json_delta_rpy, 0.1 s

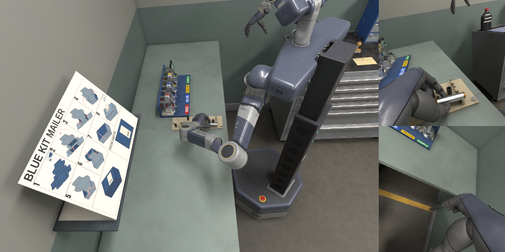R 421 -365 243, -24 -11 -97, 87 41 -26, 96, tips 15 -12 123, 21 106 124, 4 106 125, -13 107 122, -28 104 102. L 313 266 30, -21 -52 -83, -63 72 -29, 2, tips 15 -35 124, 17 -59 125, 6 -45 63, -10 -43 56, -22 -42 51. Base. Camera -249 936 1074, 47 -43 -77, -75 -66 -9

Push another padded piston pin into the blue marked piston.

{"right": {"position": {"x": -0.4, "y": 0.0, "z": 0.1}}, "left": {"position": {"x": 4.5, "y": -1.4, "z": 9.7}, "rotation": {"roll": 0.8, "pitch": 0.0, "yaw": -3.5}, "grip": 0.00, "index": {"index_x": -0.4, "index_y": 1.7, "index_z": -0.5}}}
